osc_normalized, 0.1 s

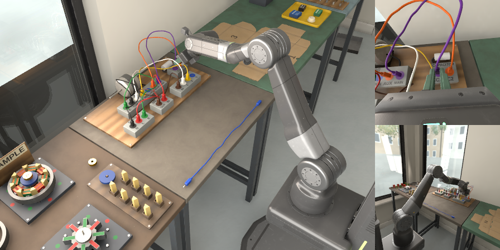R 807 -180 912, 71 1 -71, 1 -100 0, 11. Base. Camera -49 845 1839, 44 -55 -71, -80 -60 -3

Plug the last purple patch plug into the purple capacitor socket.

[0.007, -0.001, -0.008, 0.000, 0.000, 0.000, 1.00, 0.000, 0.000, 0.000]
